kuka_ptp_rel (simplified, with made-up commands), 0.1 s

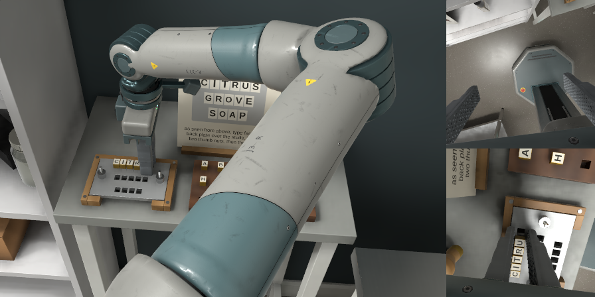R joints 103 27 -113 104 -83 70 -24, 584 -110 930, 0 0 -100, -99 -14 0, 19. L joints -31 140 75 132 139 -82 82, 331 162 1233, 0 0 -100, 0 -100 0, 128. Torso joints 710. Camera 6 -332 1611, 69 9 -72, 19 -98 6

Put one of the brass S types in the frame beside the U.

R: PTP_REL {A1 0.45, A2 0.00, A3 0.30, A4 0.01, A5 0.51, A6 0.41, A7 -0.10}
R: GRIP(29.1)
